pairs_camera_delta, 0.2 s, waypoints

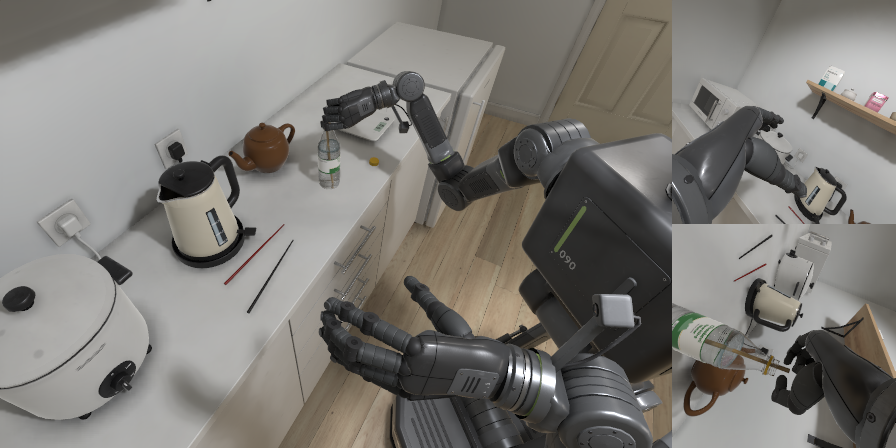R -29 -277 978, -81 -10 58, -49 65 -58, 9, tips 18 30 106, 18 64 107, 7 44 74, -10 41 65, -21 39 59. L 44 79 405, -59 -46 66, 78 -14 61, 96, tips 15 12 123, 21 -106 124, 4 -106 125, -13 -107 122, -28 -104 102. Camera 766, 1 -67 -74

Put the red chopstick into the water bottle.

R: position x=+4 y=-2 z=-6 grip=-1 thumb thumb_x=+0 thumb_y=-1 thumb_z=+0 index index_x=+0 index_y=+0 index_z=+0 middle middle_x=+0 middle_y=+0 middle_z=+0 ring ring_x=+0 ring_y=-1 ring_z=+1 little little_x=+0 little_y=+0 little_z=+0 | L: position x=+0 y=+0 z=+0
